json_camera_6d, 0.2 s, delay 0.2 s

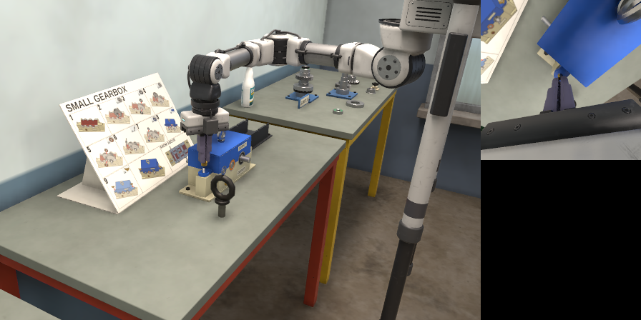R -92 -7 1158, -5 92 39, 88 -15 45, 2. Base. Camera 569, 5 -92 -40
{"arm": {"position": [-0.092, -0.007, 1.158], "rotation": [-0.475, -0.370, 0.799, 0.879, -0.146, 0.454], "gripper": 0.002}, "base": [0.000, 0.000, 0.000]}

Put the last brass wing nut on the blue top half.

{"arm": {"position": [-0.093, -0.003, 1.159], "rotation": [-0.473, -0.371, 0.799, 0.879, -0.145, 0.453], "gripper": 0.000}, "base": [0.000, 0.000, 0.000]}
